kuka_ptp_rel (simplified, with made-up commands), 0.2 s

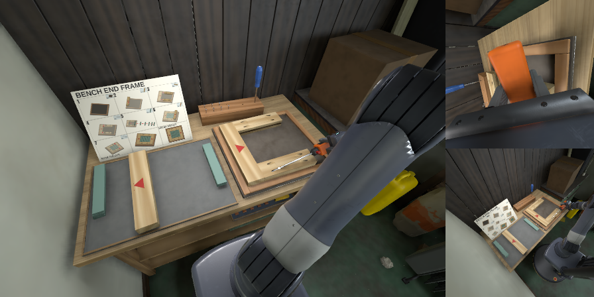R joints 71 38 96 71 40 -42, 355 -439 109, 71 -19 -68, -71 -18 -68, 42. Torso joints 507. Base. Head -20 49. Camera 14 125 680, 62 -23 -75, -35 -94 0

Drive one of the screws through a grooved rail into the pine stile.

PTP_REL {A1 -0.40, A2 -0.55, A3 2.04, A4 1.92, A5 -0.73, A6 -2.11}
GRIP(31.9)
